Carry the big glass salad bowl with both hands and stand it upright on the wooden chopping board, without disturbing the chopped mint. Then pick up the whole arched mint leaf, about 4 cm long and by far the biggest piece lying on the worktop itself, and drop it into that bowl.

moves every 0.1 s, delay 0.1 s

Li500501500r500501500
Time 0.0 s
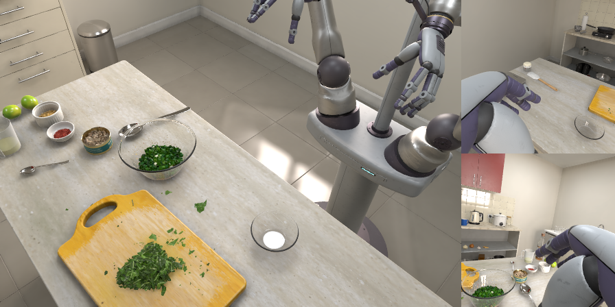C547 R530629492456576452412454508106t516488636i528615637m505616638r482616634 L591629419440579489486503599106t517512636i528385637m506384638r482384634

R498501499500500501500t500506501i499494501m500494500r501494500 L497501500500502499500t500494501i499506501m500506500r501506500
R494503497500500503500t500511501i499489501m500488500r501488500 L492502500500505498500t500489501i499511501m500512500r501512500
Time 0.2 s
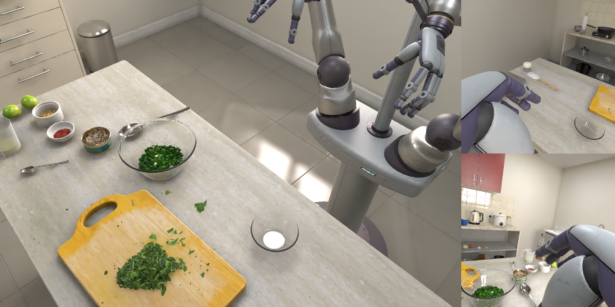C547 R530629492456576452412454508106t516488636i528614637m506616638r482616634 L591629419440579489486503599106t517512636i528386637m506385638r482385634

R487506494501500506500t500512501i499487500m500488500r501488500 L483504499499509497500t500488501i499513500m500512500r501512500
R481510491501500510500t500512500i499490500m500488500r501489500 L473506497498515495500t500488500i499511500m500512500r501512500
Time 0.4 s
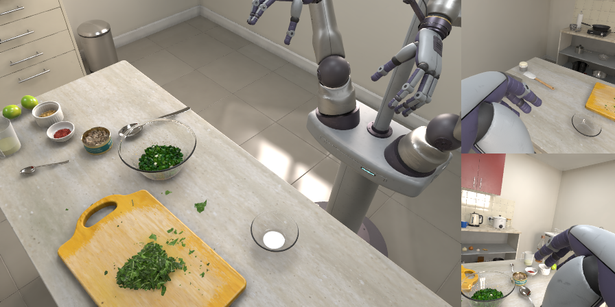C547 R528630491454575453413451508094t517496637i528606639m505607638r483607634 L589629419441580492491504600094t517504637i528394638m505393638r483393634

R476515489502498513500t500511500i499490500m500488500r501489500 L466507496497521494500t500489500i499510500m500512500r501512500
R473518488503497514500t500511500i499489500m500488500r501489500 L462508496496525493500t500489500i499512500m500512500r501512500
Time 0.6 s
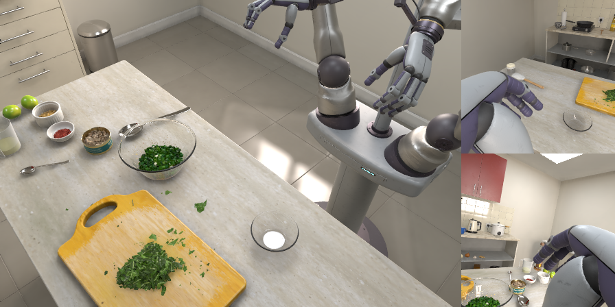C547 R523632488448571453417444507080t517503637i527600638m505600638r484601634 L582631418444583498505505600080t517497637i527401638m506400638r484400634

R472520489504495513500t500511500i499490500m500488500r501489500 L460509496495526493500t500489500i499511500m500512500r501512500
R474520489504494513500t500510500i499490500m500488500r501488500 L461510495495527494500t500490500i499511500m500512500r501512500
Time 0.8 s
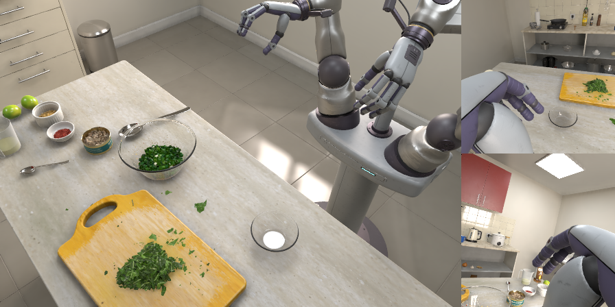C547 R517637486442567454423436503066t517510637i526592638m505592638r484593634 L574633418450586506524508597066t517490637i526409638m506408638r485408634

R474519490505493512500t500509500i499491500m500495500r501494500 L461511496494527495500t500491500i500505500m500505500r500505500
R473518491506492511500t500502500i500495500m500495500r500495500 L461511496494527496500t500498500i500505500m500505500r500504500
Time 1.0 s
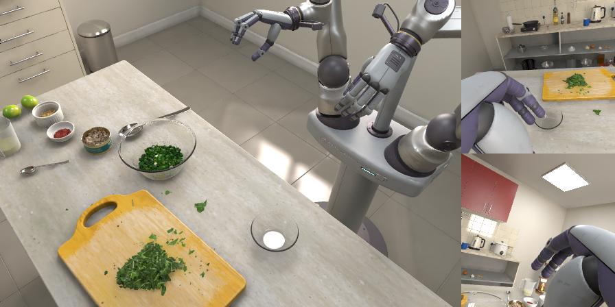C547 R511641483438563453430429497053t517516637i526587638m506585638r485586634 L565636417456589512544509589052t517484637i526415638m506415638r485415634

R472516492506491510500t500502500i500496500r500497500 L460511497494526497500t500498500
R472514492506491509500i500497500m500499500 L461512498494525499500m500501500
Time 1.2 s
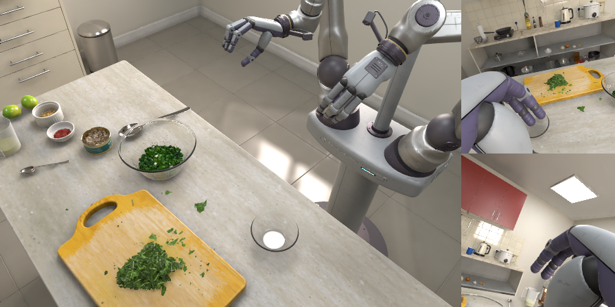C547 R505645482437561452436424489048t517518637i525583638m506583638r485584634 L557638416463591517562511578049t517482637i525417638m505417638r485416634

R472514493507491508500t500509499i499493499m500497499 L461513499493524501500t500490499i499506499m500503499
R474512493507491507500t500502500i500499500m500499500 L463512499493522503500t500498500i500502500m500501500
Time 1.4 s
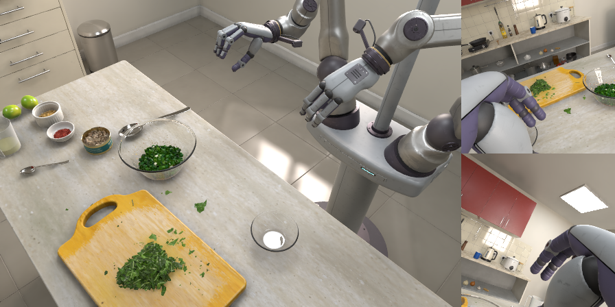C547 R499648480437559450442421480046t517519637i525581638m506582638r485583634 L549642416467593519575514564046t517481637i525418638m505418638r485417634

R473512493507490506500i500502500 L464513499492520504500i500499500
R473511493508490505500m500501500 L466513499491518505500m500499500
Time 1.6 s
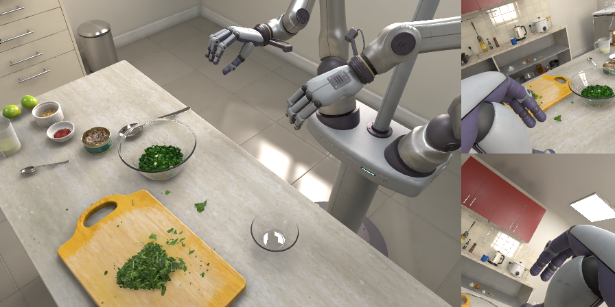C547 R493651478438559449447420471041t517523637i525579638m506581638r485583634 L540644416468593519585519550040t517477637i525421638m505419638r485417634

R474511494508490505500t500499500 L467513499490517506500t500501500
R475512494508490504500 L467515499489516507500
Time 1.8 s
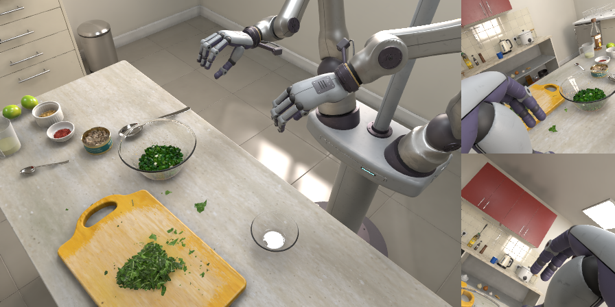C547 R487653477440560448452420462044t516521637i525581638m505582638r485583634 L533647416467593517590525536044t517479637i525419638m505419638r485417634

R475512494508490504500 L468516499488515508500
R475512494508489504500 L469516499487514509500
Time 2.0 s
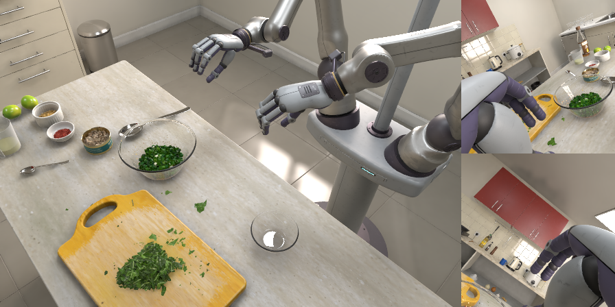C547 R482656475443562447458422454044t516521637i525582638m506582638r485583634 L526651415464593513592532523044t517479637i525418638m505418638r485417634

R475514495508488504500 L469517500486513509500
R475513495508487504500 L469518501485513509500
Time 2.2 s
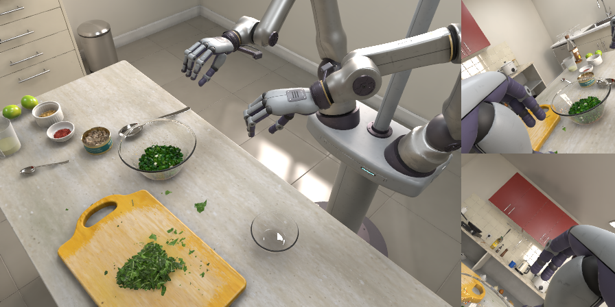C547 R476659474446564446464424446044t516521637i525582638m506582638r485583634 L518654415459591507591540509044t517479637i525418638m506418638r485417634

R476512496507488504500 L470517502484512510500
R478511496506488503500 L471516502485510510500
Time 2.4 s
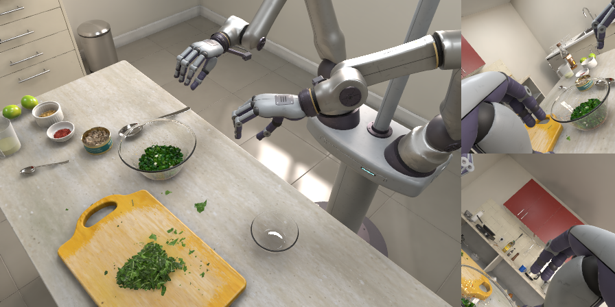C547 R471662473449566445472427438044t516521637i525582638m505582638r485583634 L511658415454589501588546495044t517479637i525418638m505418638r485417634

R478510496506488503500 L471515502485508510500
R475511495507487504500 L467518504482507511500
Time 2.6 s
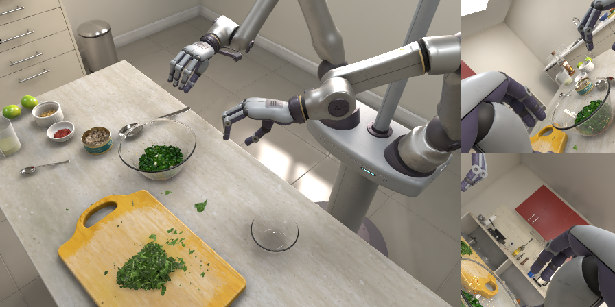C547 R466664472453568443479429432044t516521637i525582638m506582638r485583634 L505662415447584494584552483044t517479637i525418638m506418638r485417634

R472511494508485505500 L463520506478507512500
R470512493509485505500 L460522507476505512500
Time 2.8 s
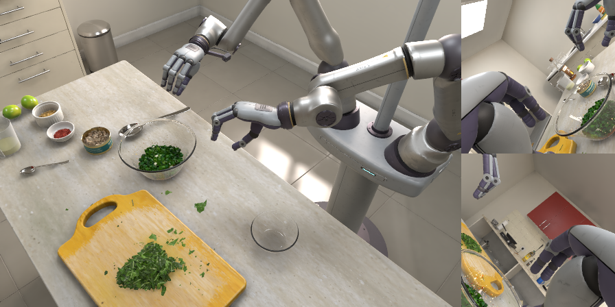C547 R460667471457570443488433427044t516521637i525582638m505582638r485583634 L497665416439578485578555471044t517479637i525418638m505418638r485417634

R471513493510485505500 L459522507476503513500
R474514494510487504500 L463522506477501511500
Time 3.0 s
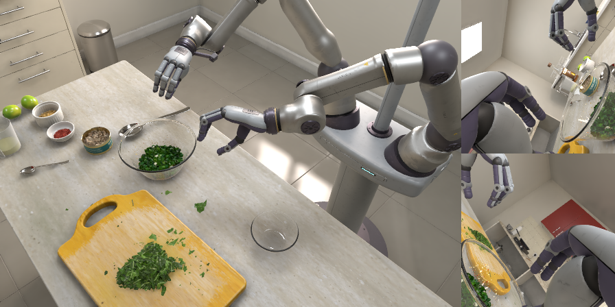C547 R454669469461573443500438421044t516521637i525582638m505582638r485583634 L487670417432568474572556458044t517479637i525418638m506418638r485417634

R479513496510490503500 L471519505480500509500
R486510498507493502500 L481513504486499506500
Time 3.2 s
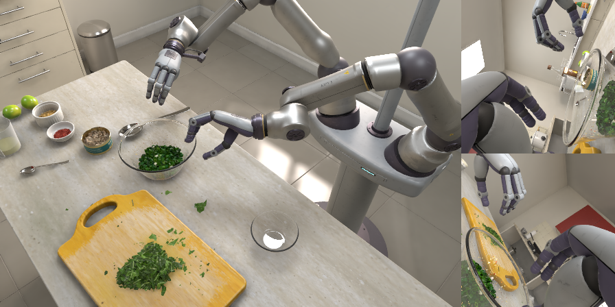C547 R448673469464576446509445417044t516521637i525582638m506582638r485583634 L479674417427558464567553449044t517479637i525418638m506418638r485417634

R491507499504496502500 L488509502491499503500
R496503500502499501500 L495504501496499501500
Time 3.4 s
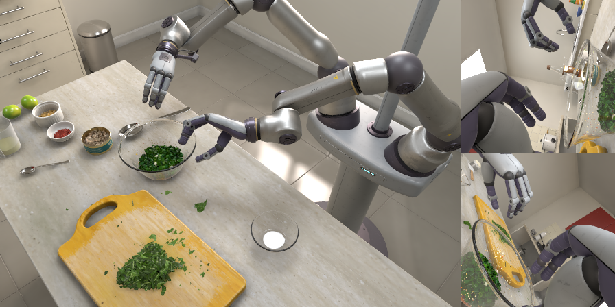C547 R446675468466578448513448415044t516521637i525582638m505582638r485583634 L476676418425552459566551445044t517479637i525418638m506418638r485417634

hold
hold
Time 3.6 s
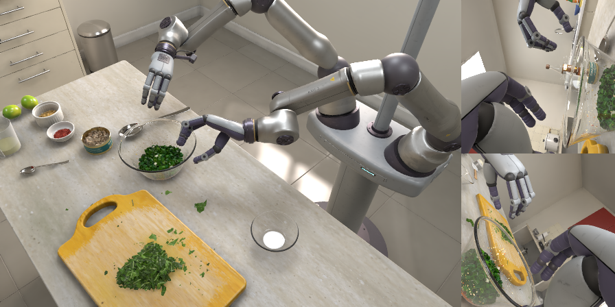C547 R445676468466579449514450414044t516521637i525582638m505582638r485583634 L475677418425550456566550444044t517479637i525418638m505418638r485417634

hold
R500504497t500503500i500496500m500498500r500496500 L498504501t500497500i500503500m500502500r500503500
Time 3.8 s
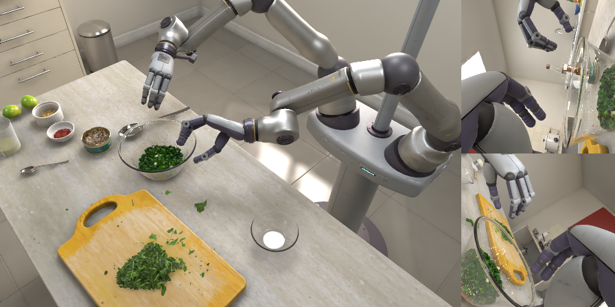C547 R445675468466579449514450414044t516521637i525582638m506582638r485583634 L475677418425550456566550444044t517479637i525418638m505418638r485417634

R500510494t500504499i500497499m500499500 L495509502t500496499m500501500r500505500
R500516491t501513498i499493499m500497500 L492514503t501488498i499507499m500503500
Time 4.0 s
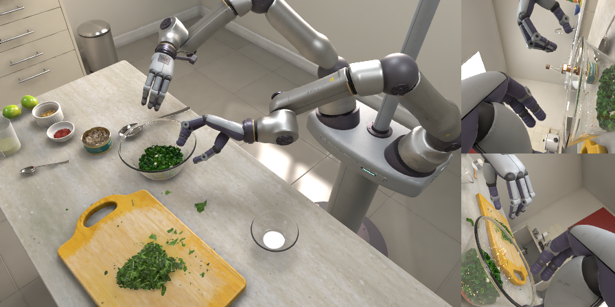C547 R445676468466579449514450414043t516522637i525581638m506582638r485582634 L474677418425550456566550444043t517478637i525419638m506419638r485418634

R500519489t500501500i500499500m500500501 L490517504500500501500t500499500i500501500m500499500r500502500
R500521488t500506499i500495499m500498499 L489520505t500493499i500505499m500502500
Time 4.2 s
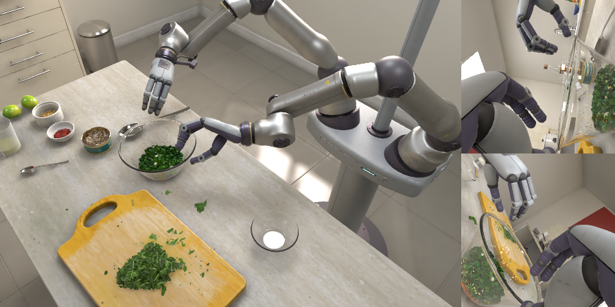C547 R445681465466579449514450414033t517529636i525576637m505580638r486579634 L472681419425550456566550444033t517471636i525423638m506420638r486422634

R500521489t499496501i500501500m500498500 L490520504t499504501i500499500
R500519490 L491518504500501500500
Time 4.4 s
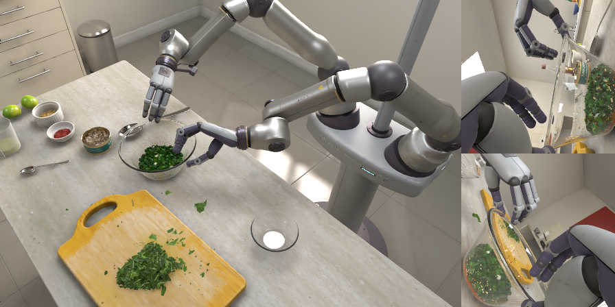C547 R445685463466579449514450414031t517529636i525575637m506579637r486579634 L470686420425550456566550444032t517470636i525425637m505420638r486422634

R500516491t500496501 L492515503
R500511494 L495510502
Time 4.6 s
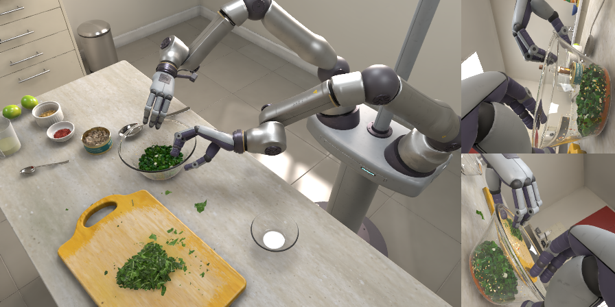C547 R445689461466579449514450414034t516526637i525577637m505578638r486579634 L468690421425550457565550443035t516474637i525423638m506422637r486422634

R500507496 L497506501
R500503498 L498503501
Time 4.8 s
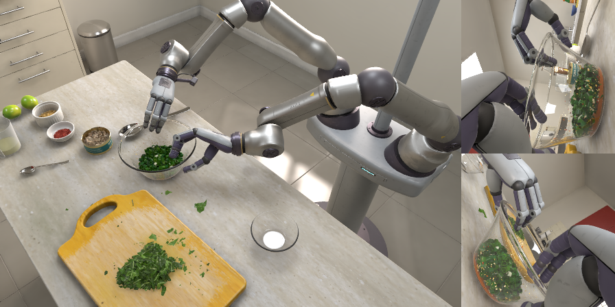C547 R445691460466579449514450414035t517526637i525577637m506578638r486579634 L467692421424550457565550443036t516474637i525423638m506422637r486422634

hold
hold
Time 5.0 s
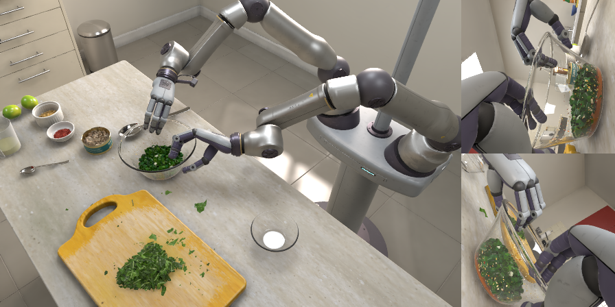C547 R445692459466579449514450414035t517526637i525577637m505578638r486579634 L466692421424550457565550443036t516474637i525423638m506422637r486422634

hold
Rt500505500i500497500m500495500r501494500 Lt500495500i500504500m500504500r500505500
hold
Rt500505500i500497500m500495500r501494500 Lt500495500i500504500m500504500r500505500
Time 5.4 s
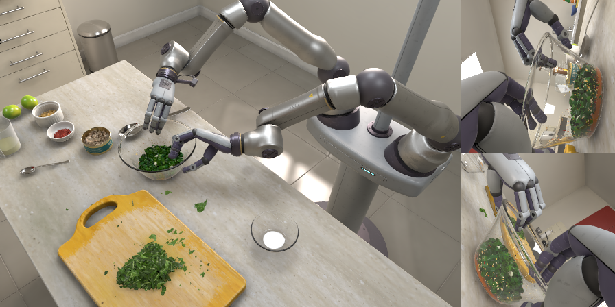C547 R445692459466579449514450414034t517526637i525576637m506577638r486577634 L466692421424550457565550443034t516474637i525424638m505423637r486423634

Rt500505500i500497500m500495500r501494500 Lt500496500i500504500m500504500r500505500
Rt500504500i500497500m500495500r501494500 Lt500496500i500504500m500504500r500505500
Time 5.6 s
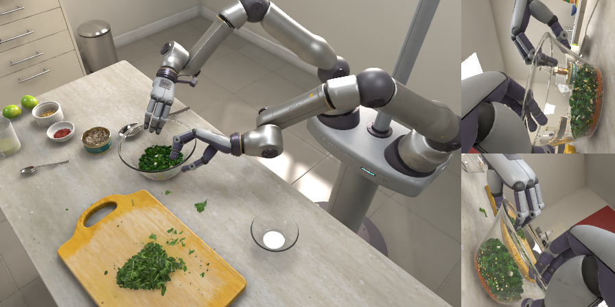C547 R445692459466579449514450414027t517530637i525574637m505573638r486573634 L466692421424550457565550443027t516470637i524427638m506426637r486427634

Rt500504500i500497500m500495500r501494500 Lt500496500i500504500m500504500r500505500
Rt500504500i500497501m500495500r501494500 Lt500496500i500504500m500504500r500505500
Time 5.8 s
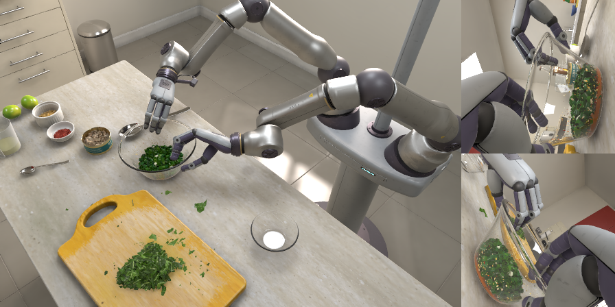C547 R445692459466579449514450414021t517533637i524572637m505570638r487569634 L466692421424550457565550443022t516467637i524429638m506428637r487430634

Rt500505500i500497501m500495500r501494500 Lt500496500i500504500m500504500r500505500
Rt499500500i500496500m500495500r501494500 Lt500496500i500504500m500504500r500505500
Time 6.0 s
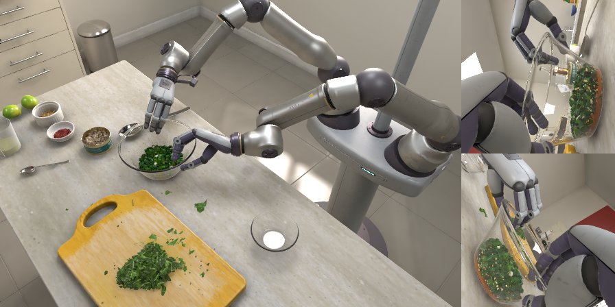C547 R445692459466579449514450414017t517535637i524570638m505567638r487565634 L466692421424550457565550443018t517465637i524432638m505431637r487433634

Rt500499500i499494500m500495500r501494500 Lt500501500i500504500m500504500r500505500
Ri499494500m500495500 Li500504500m500504500r500505500
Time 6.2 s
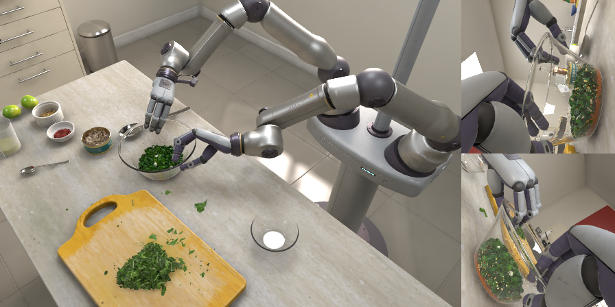C547 R445692459466579449514450414014t517536637i524568638m506563638r487561634 L466692421424550457565550443014t516464637i524434638m506433637r487436634

Ri499495500m500495500 Li500504500m500504500r500505500
Ri499494500m500496500 Li500504500m500504500r500504500
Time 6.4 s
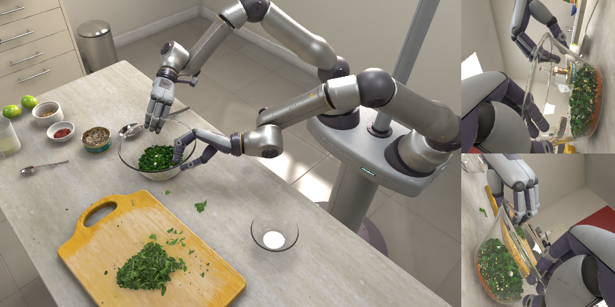C547 R445692459466579449514450414011t517534637i524564638m506560638r488558634 L466692421424550457565550443013t516465637i524437638m506436637r487439634

Ri499494500m500497500 Li500504500m500504500
Rt500503500i500497500m500499500 Li500504500m500504500
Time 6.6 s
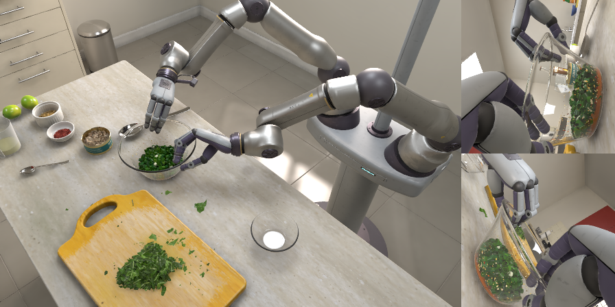C547 R445692459466579449514450414008t517534637i523561638m506557638r488558634 L466692421424550457565550443011t516466637i523439638m506438637r488442634

Rt501515496i500494497m500497498 Li500504500m500504500
Rt502523493i499490495m500494497r500495499 Lt500494499i500501500m500500499
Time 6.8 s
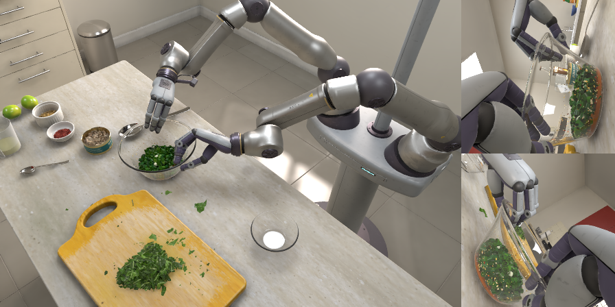C547 R445692459466579449514450414006t517535637i523558638m506556638r488558634 L466692421424550457565550443008t516466637i523442638m505441637r488443634

Rt501518494i499493497m500495498r500496498 Lt501484496i500506498m500502499
Rt502519493i500495498m500495498r500495498 Lt503475491i499511495m500505497r500503500
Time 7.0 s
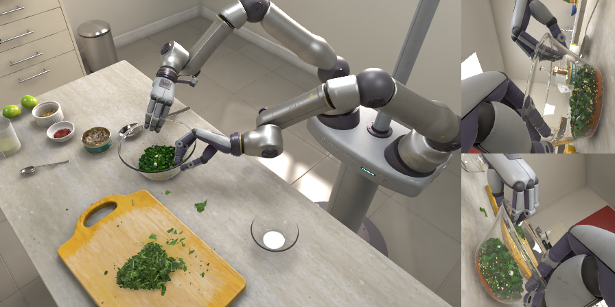C547 R445692459466579449514450414000t517538637i523554636m505555637r488558635 L466692421424550457565550443006t516465637i523443638m505442637r488443634

Rt502522492i500494498r500494497 Lt504471488i499514493m500507497
Rt503525490i499492496m500494497 Lr500505498
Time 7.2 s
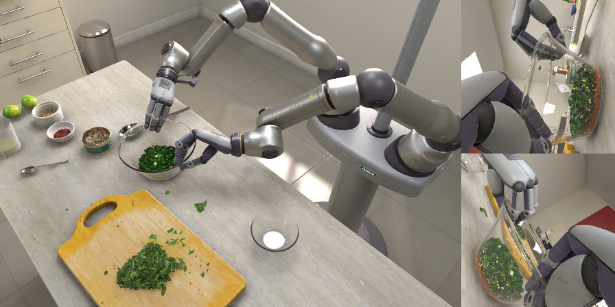C547 R445692459465579449514450414000t517538637i523553636m506554637r488558634 L467692421425550457565550443000t516461636i523446637m505444636r488443634

Rt503527489i499491495m500493496 Lt504473489m500505498r501507497
Rt503529488i499490495
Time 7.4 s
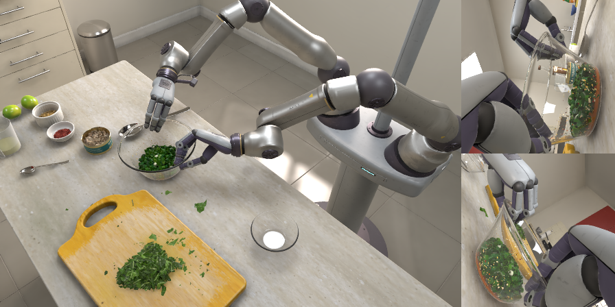C547 R445692459465579449514450414000t517539637i523553636m506554637r488557634 L467692421425550457565550443000t516460636i523446636m506445636r488444635

Lr500506497
Rt503528488i499491496
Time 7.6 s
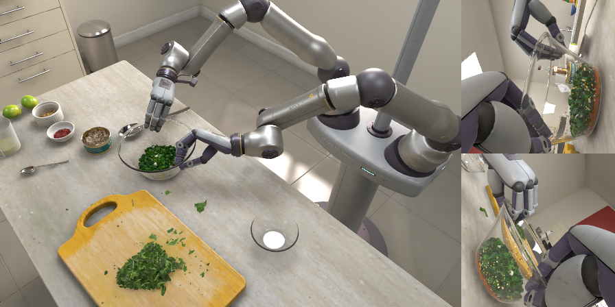C547 R445692460465579449514450414000t517539637i523553636m505554637r488558634 L467692421425550457565550443000t516460636i523446636m505445636r488444634

hold
R501499499499500500500
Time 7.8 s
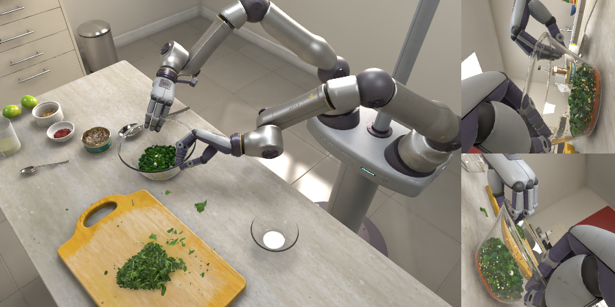C547 R445692460465579449514450414000t517539637i523553636m506554637r488558634 L467693421425550457565550443000t516460636i523446636m505445636r488445634

hold
hold
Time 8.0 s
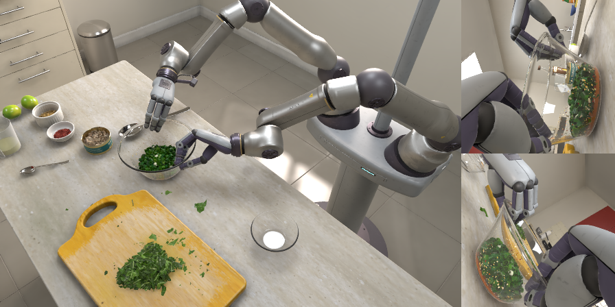C547 R445692460465578449514450414000t517539636i523553636m505554637r488558634 L467693421425550457565550443000t516460636i523446636m506445636r488445634

R500498499499500501500 L500497501500500502500
R500496499499500502500 L500495501499500503500
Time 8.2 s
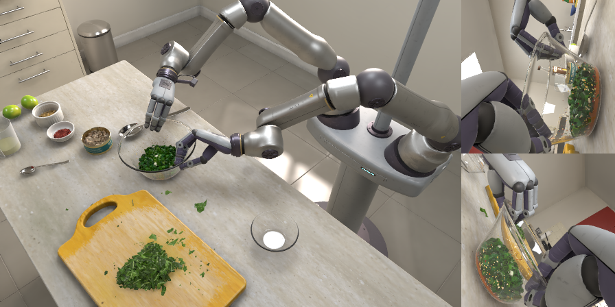C547 R445692460465578448514450415000t517539636i523553636m506554637r488558634 L467693421425550457565550443000t516460636i523446636m505445636r488444634

R501493499498500504500 L500492501498500504500
R502489500496500506500 L500489501497500506500
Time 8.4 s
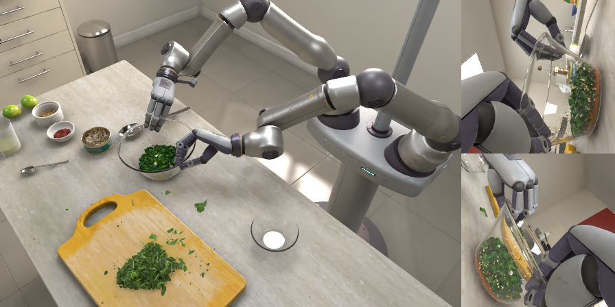C547 R445692460464578448515450415000t517539636i523553636m505554637r488558634 L467692421424548457565550443000t516460636i523446636m505445636r488444634

R502485500495500507500 L500484501496500508500
R502479499495501508500 L500479501495500509500
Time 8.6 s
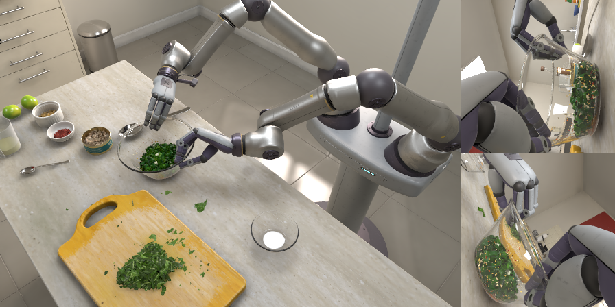C547 R445690460461575446518448416000t517539636i523553636m505554637r488557634 L467690421422545456563552442000t516460636i523446636m506445636r488445634

R501471495 L500471497497500507500
R499466489499500502500 L498465491
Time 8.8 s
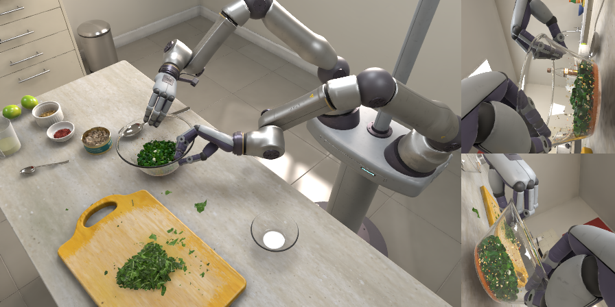C547 R445686459457570444520447418000t517539636i523553636m506554637r488557634 L467686421420538454560553440000t516460636i523446636m505445636r488445634

R497473477 L496470480
R496483467 L494482470499499501500
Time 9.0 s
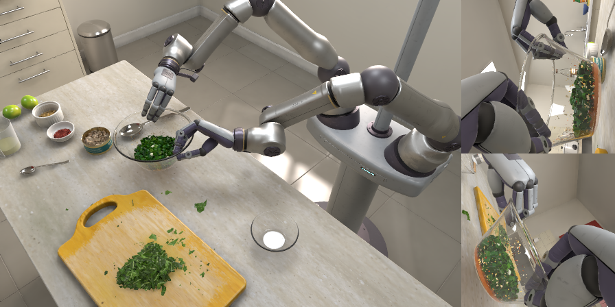C547 R444679457456570443521447418000t517539636i523553636m505554637r488557634 L466679419419536454558554440000t516460636i523446636m505445636r488445634

R495491461 L493490464
R494495460 L493494463
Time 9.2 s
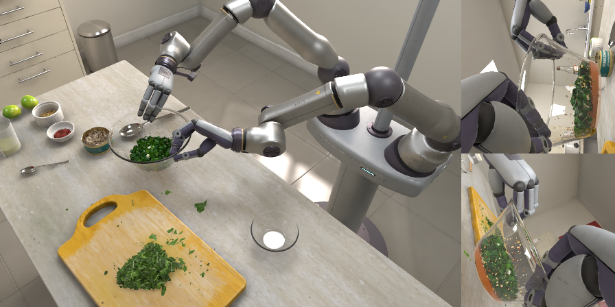C547 R443676451456570444521447418000t517539636i523553636m505554637r488557634 L465676412419537453559554440000t516460636i523446636m505445636r488445634

R494498459 L493497462
R494498459 L492497462
